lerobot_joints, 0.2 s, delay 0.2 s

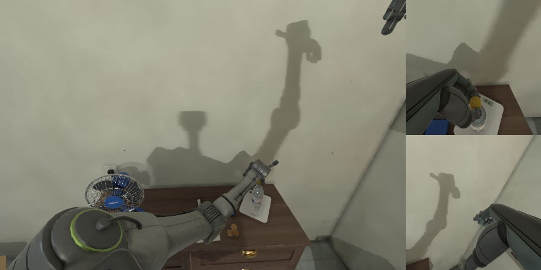R joints 115 10 48 14 -100 31, 774 31 1767, 34 21 -92, 94 -2 34, 114, tips 18 -13 147, 25 124 148, 5 125 149, -15 125 145, -33 123 122. L joints 45 10 65 -12 -74 81, 880 290 1031, 37 -27 -89, -47 -88 7, 21, tips 18 -35 148, 29 -75 149, 7 -74 149, -12 -51 67, -26 -49 60. Torso joints 915. Camera 129 64 1676, 67 61 -43, 67 -74 0
{"right_j1.pos": 114.9, "right_j2.pos": 10.5, "right_j3.pos": 48.4, "right_j4.pos": 13.8, "right_j5.pos": -100.0, "right_j6.pos": 31.4, "right_grip.pos": 100, "right_thumb_x.pos": 17.7, "right_thumb_y.pos": -12.7, "right_thumb_z.pos": 147.0, "right_index_x.pos": 25.1, "right_index_y.pos": 124.1, "right_index_z.pos": 148.4, "right_middle_x.pos": 4.7, "right_middle_y.pos": 124.7, "right_middle_z.pos": 149.1, "right_ring_x.pos": -14.9, "right_ring_y.pos": 125.1, "right_ring_z.pos": 144.7, "right_little_x.pos": -33.4, "right_little_y.pos": 123.0, "right_little_z.pos": 122.4, "left_j1.pos": 44.7, "left_j2.pos": 10.1, "left_j3.pos": 65.0, "left_j4.pos": -12.0, "left_j5.pos": -74.1, "left_j6.pos": 80.6, "left_grip.pos": 19, "left_thumb_x.pos": 18.4, "left_thumb_y.pos": -35.3, "left_thumb_z.pos": 147.5, "left_index_x.pos": 28.6, "left_index_y.pos": -75.4, "left_index_z.pos": 149.4, "left_middle_x.pos": 7.0, "left_middle_y.pos": -73.7, "left_middle_z.pos": 148.8, "left_ring_x.pos": -12.3, "left_ring_y.pos": -51.2, "left_ring_z.pos": 66.8, "left_little_x.pos": -26.2, "left_little_y.pos": -49.4, "left_little_z.pos": 60.4, "t1.pos": 915.1}

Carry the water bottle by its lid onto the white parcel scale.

{"right_j1.pos": 115.0, "right_j2.pos": 10.4, "right_j3.pos": 48.2, "right_j4.pos": 13.8, "right_j5.pos": -99.9, "right_j6.pos": 31.4, "right_grip.pos": 100, "right_thumb_x.pos": 17.7, "right_thumb_y.pos": -12.6, "right_thumb_z.pos": 147.0, "right_index_x.pos": 25.1, "right_index_y.pos": 124.1, "right_index_z.pos": 148.4, "right_middle_x.pos": 4.7, "right_middle_y.pos": 124.6, "right_middle_z.pos": 149.1, "right_ring_x.pos": -14.9, "right_ring_y.pos": 125.1, "right_ring_z.pos": 144.7, "right_little_x.pos": -33.4, "right_little_y.pos": 122.9, "right_little_z.pos": 122.4, "left_j1.pos": 44.7, "left_j2.pos": 10.1, "left_j3.pos": 64.1, "left_j4.pos": -12.1, "left_j5.pos": -73.2, "left_j6.pos": 80.8, "left_grip.pos": 6, "left_thumb_x.pos": 22.4, "left_thumb_y.pos": -70.9, "left_thumb_z.pos": 133.5, "left_index_x.pos": 24.6, "left_index_y.pos": -53.3, "left_index_z.pos": 141.4, "left_middle_x.pos": 6.5, "left_middle_y.pos": -56.9, "left_middle_z.pos": 140.7, "left_ring_x.pos": -12.6, "left_ring_y.pos": -51.5, "left_ring_z.pos": 66.7, "left_little_x.pos": -25.4, "left_little_y.pos": -49.0, "left_little_z.pos": 60.6, "t1.pos": 915.2}
